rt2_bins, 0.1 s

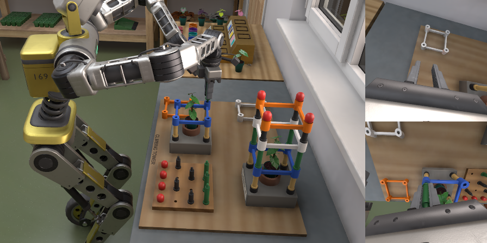R 497 -90 191, 0 1 -100, 7 -100 -1, 14. L 550 102 147, 66 -12 -74, -18 -98 0, 30. Base. Camera 221 -1229 854, 13 82 -56, 99 -14 3

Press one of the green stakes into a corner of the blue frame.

0 128 128 125 128 128 128 255 128 128 128 128 128 128 186 128 128 128
